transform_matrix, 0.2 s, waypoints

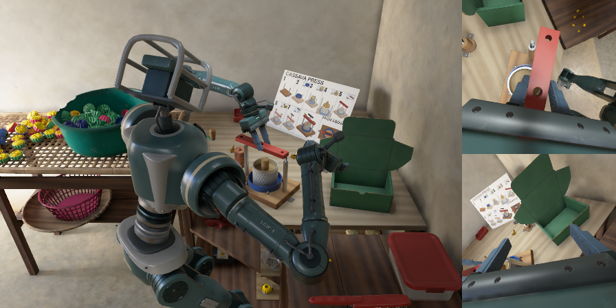R 465 -261 293, 82 33 -48, 21 -94 -28, 110. L 412 11 228, 10 -44 -89, -97 -24 1, 36. Base. Camera -399 -959 986, 48 70 -53, 81 -58 -4
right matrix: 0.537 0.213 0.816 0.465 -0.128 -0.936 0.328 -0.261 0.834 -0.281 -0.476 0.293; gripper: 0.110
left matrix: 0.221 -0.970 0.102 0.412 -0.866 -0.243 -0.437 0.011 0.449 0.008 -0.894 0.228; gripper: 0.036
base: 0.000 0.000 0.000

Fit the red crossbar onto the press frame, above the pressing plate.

right matrix: 0.537 0.213 0.816 0.465 -0.128 -0.936 0.328 -0.261 0.834 -0.281 -0.475 0.292
left matrix: 0.223 -0.969 0.104 0.418 -0.866 -0.247 -0.435 0.013 0.448 0.007 -0.894 0.228; gripper: 0.000
base: 0.000 0.000 0.001
